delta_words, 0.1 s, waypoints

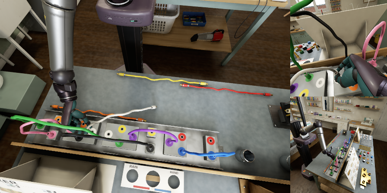R -238 559 104, 59 72 -37, -53 0 -85, 3, tips 12 34 124, 16 59 125, 7 45 63, -11 43 56, -23 42 51. Base. Camera 1506, 1 91 42, 100 -1 0

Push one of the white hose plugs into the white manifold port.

R right 3 down 1 away 1 tipnear 1 tipright 1 close 3t506518493i503485494m500500499r500500500l500500500 B500500500
